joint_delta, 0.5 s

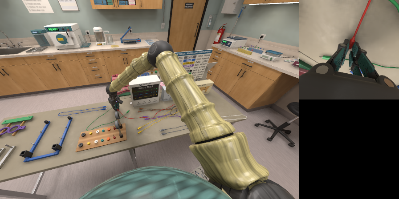R joints 111 0 38 80 -55 -41 24, 835 101 830, 12 7 -99, -55 84 0, 11. Torso joints 660. Base. Head -16 42. Camera 131 -23 1515, 71 -21 -67, -28 -96 0

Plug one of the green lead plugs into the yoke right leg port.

R494495497496499504500515 B500500500 E501500
